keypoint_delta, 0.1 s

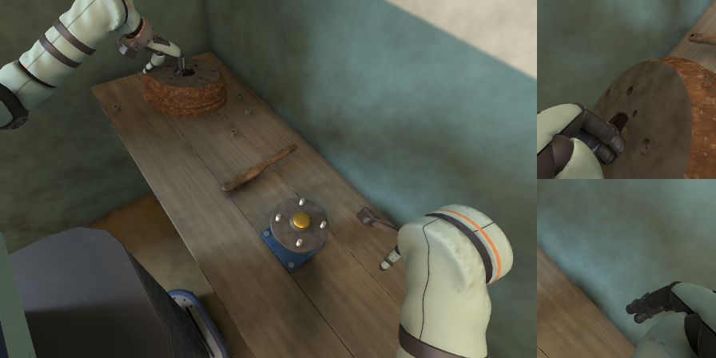R 267 410 159, 0 100 0, 79 0 62, 81, tips 13 -10 103, 18 89 104, 3 90 105. L -204 434 597, -5 100 -3, -83 -5 -55, 41, tips -23 16 89, 17 -37 96, 4 -38 94. Base. Camera 632, 8 82 57, 100 -10 0

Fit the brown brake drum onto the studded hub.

R496498502501500499501500499t500500500 L493489500521502512496497496t505493506i500514489m502513484
